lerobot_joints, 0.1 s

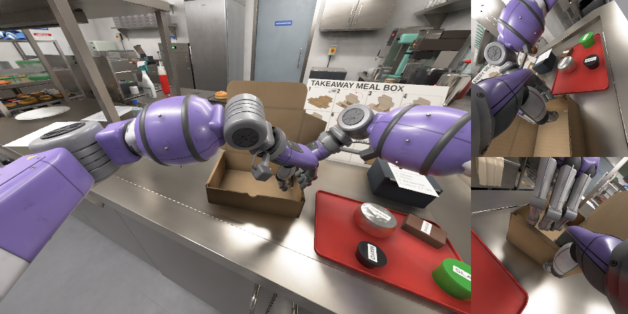R joints 123 34 -97 73 127 -67 -66, 568 -85 926, 0 0 -100, -11 99 0, 4, tips 16 38 123, 20 58 125, 4 57 124, -12 56 121. L joints 114 32 -77 114 70 -58 16, 489 -62 990, 18 -9 -98, -38 91 -15, 30, tips 15 -24 124, 21 -69 126, 4 -70 126, -12 -70 121. Torso joints 375. Base. Head 13 36. Camera 189 19 1270, 79 18 -58, 22 -98 0
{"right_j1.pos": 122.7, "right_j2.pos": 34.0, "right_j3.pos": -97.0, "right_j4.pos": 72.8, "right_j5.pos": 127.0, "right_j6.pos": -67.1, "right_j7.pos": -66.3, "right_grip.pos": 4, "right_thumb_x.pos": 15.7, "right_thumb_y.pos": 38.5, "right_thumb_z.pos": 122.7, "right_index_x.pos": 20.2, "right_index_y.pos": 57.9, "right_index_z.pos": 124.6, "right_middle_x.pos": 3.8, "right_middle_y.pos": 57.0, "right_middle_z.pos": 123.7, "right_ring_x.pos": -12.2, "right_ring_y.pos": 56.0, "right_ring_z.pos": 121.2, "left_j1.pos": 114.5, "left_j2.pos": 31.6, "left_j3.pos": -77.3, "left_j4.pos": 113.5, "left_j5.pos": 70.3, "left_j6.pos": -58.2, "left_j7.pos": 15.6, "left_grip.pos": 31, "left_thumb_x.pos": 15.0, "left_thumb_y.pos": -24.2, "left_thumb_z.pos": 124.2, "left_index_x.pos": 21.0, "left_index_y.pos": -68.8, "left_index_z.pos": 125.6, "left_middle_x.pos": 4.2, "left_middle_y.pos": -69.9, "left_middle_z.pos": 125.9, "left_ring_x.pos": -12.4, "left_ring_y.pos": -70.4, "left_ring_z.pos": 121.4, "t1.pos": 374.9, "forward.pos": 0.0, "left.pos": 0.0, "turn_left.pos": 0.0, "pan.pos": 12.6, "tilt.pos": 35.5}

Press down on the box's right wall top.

{"right_j1.pos": 122.9, "right_j2.pos": 34.0, "right_j3.pos": -97.0, "right_j4.pos": 72.8, "right_j5.pos": 127.0, "right_j6.pos": -67.2, "right_j7.pos": -66.2, "right_grip.pos": 0, "right_thumb_x.pos": 16.9, "right_thumb_y.pos": 52.7, "right_thumb_z.pos": 116.8, "right_index_x.pos": 20.0, "right_index_y.pos": 46.3, "right_index_z.pos": 119.5, "right_middle_x.pos": 4.4, "right_middle_y.pos": 52.4, "right_middle_z.pos": 121.7, "right_ring_x.pos": -12.4, "right_ring_y.pos": 55.3, "right_ring_z.pos": 121.0, "left_j1.pos": 115.9, "left_j2.pos": 31.5, "left_j3.pos": -77.7, "left_j4.pos": 113.2, "left_j5.pos": 71.6, "left_j6.pos": -58.3, "left_j7.pos": 15.6, "left_grip.pos": 30, "left_thumb_x.pos": 14.6, "left_thumb_y.pos": -24.2, "left_thumb_z.pos": 124.1, "left_index_x.pos": 21.0, "left_index_y.pos": -67.8, "left_index_z.pos": 124.7, "left_middle_x.pos": 4.2, "left_middle_y.pos": -70.0, "left_middle_z.pos": 126.1, "left_ring_x.pos": -12.5, "left_ring_y.pos": -70.6, "left_ring_z.pos": 120.8, "t1.pos": 373.8, "forward.pos": 0.1, "left.pos": 0.0, "turn_left.pos": 0.0, "pan.pos": 12.6, "tilt.pos": 35.5}
